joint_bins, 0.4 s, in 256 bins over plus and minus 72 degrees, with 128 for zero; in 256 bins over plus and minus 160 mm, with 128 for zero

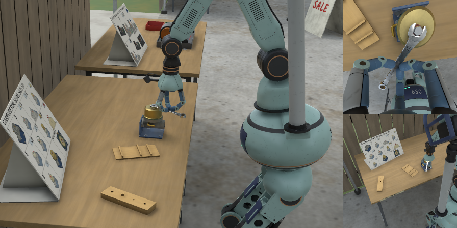R joints -7 15 129 -2 30 137, 350 42 119, -1 0 -100, -62 -78 1, 8, tips 0 -19 133, 6 5 133, -7 5 133. Torso joints 277. Base. Camera 198 1832 852, 7 -92 -38, -99 -10 4

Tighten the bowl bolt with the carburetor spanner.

125 130 125 127 130 149 0 128 128 128 128 128 128 128 128 128 128 128 128 128
